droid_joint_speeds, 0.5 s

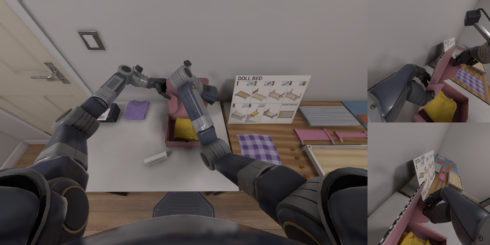R joints -28 48 -1 70 -50 -116 96, 565 -121 1010, 25 -9 -96, 4 -99 11, 0, tips 20 42 124, 27 55 125, 6 53 122, -10 43 56, -22 42 51. L joints 24 69 -71 36 124 -74 -24, 602 70 1002, -49 -62 -61, -78 63 0, 16, tips 15 -32 123, 23 -66 124, 6 -60 123, -10 -41 60, -21 -40 54. Torso joints 638. Base. Head 0 56. Camera 106 1 1487, 56 0 -83, 0 -100 0

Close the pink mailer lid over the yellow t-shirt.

[-0.04, 0.00, 0.06, 0.00, -0.05, 0.02, -0.01, 1.00, -0.006, 0.000, 0.002, 0.002, 0.005, 0.004, -0.001, 0.003, 0.002, 0.000, 0.000, 0.000, 0.000, 0.000, 0.000, 0.00, 0.00, 0.00, 0.00, 0.00, 0.00, 0.00, 1.00, -0.002, 0.006, 0.004, 0.000, -0.003, 0.002, 0.000, 0.001, 0.001, -0.002, -0.003, -0.005, -0.002, -0.003, -0.006, 0.001, 0.000, 0.000, 0.000, 0.00, 0.00]
